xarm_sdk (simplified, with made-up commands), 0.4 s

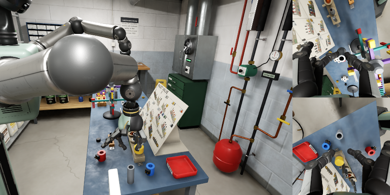R 424 -313 152, 1 0 -100, -84 54 -1, 32, tips 0 -26 145, 23 103 129, 0 24 147, -23 100 132. L 589 152 272, 0 -11 -99, -78 62 -7, 10, tips 0 16 144, 23 -77 145, 0 -12 145, -23 -77 145. Base. Camera 204 -818 564, 45 82 -35, 88 -47 5
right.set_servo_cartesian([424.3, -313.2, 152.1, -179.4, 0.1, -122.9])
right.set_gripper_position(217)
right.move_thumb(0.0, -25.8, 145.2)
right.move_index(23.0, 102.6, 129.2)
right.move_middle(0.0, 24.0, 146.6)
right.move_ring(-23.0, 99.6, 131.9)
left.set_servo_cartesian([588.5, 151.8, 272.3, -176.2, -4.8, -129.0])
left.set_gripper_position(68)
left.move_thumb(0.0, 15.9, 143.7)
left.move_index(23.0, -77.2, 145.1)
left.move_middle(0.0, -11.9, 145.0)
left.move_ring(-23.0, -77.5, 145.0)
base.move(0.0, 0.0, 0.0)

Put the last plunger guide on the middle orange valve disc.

right.set_servo_cartesian([424.2, -313.6, 152.0, -179.4, 0.1, -122.8])
right.set_gripper_position(220)
right.move_thumb(0.0, -25.7, 145.2)
right.move_index(23.0, 102.5, 129.3)
right.move_middle(0.0, 24.2, 146.7)
right.move_ring(-23.0, 103.0, 128.6)
left.set_servo_cartesian([567.2, 67.6, 221.1, -175.0, -4.2, -135.7])
left.set_gripper_position(0)
left.move_thumb(0.0, -4.2, 134.6)
left.move_index(23.0, -77.3, 145.1)
left.move_middle(0.0, 18.1, 128.0)
left.move_ring(-23.0, -77.6, 144.9)
base.move(0.0, 0.1, 0.0)
